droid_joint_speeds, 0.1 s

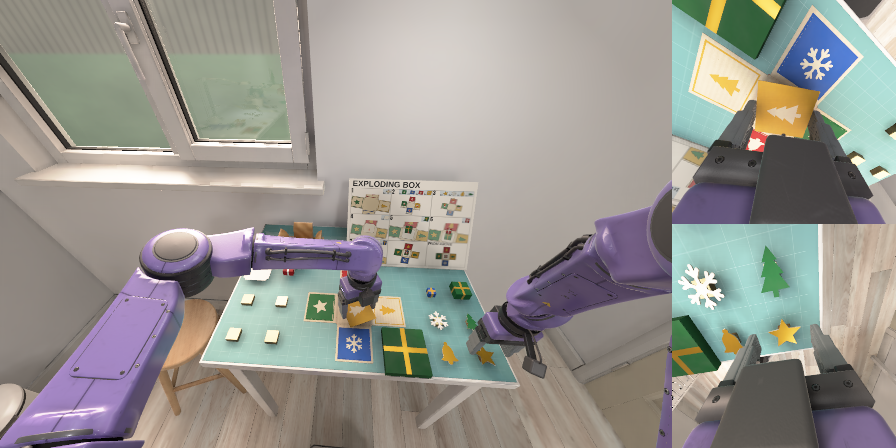R joints 148 -1 -19 126 32 -30 -31, 389 -348 46, 0 0 -100, 1 -100 0, 72. L joints 97 11 74 88 -55 -91 -54, 469 -29 54, -1 1 -100, -41 91 1, 76. Torso joints 669. Base. Camera 136 6 625, 77 6 -64, 7 -100 0

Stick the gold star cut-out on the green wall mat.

[0.02, -0.01, 0.00, 0.00, 0.00, -0.02, 0.01, 0.23, -0.28, -0.71, 0.10, -0.98, -0.13, -0.08, -0.79, 0.22, -0.005, 0.000, 0.000, 0.00]
